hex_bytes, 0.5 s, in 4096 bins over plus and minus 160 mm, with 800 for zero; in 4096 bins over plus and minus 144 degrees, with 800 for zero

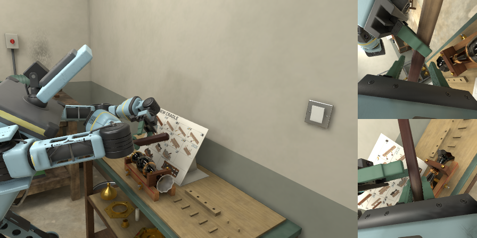R -150 484 1110, 82 53 21, -7 46 -89, 22. L -123 453 1118, -6 45 -89, 47 80 37, 60. Base. Camera 1487, 2 30 95, 100 -7 0

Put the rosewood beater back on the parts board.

800800800800800800FFF7FE7FD8B680080080073D800800800
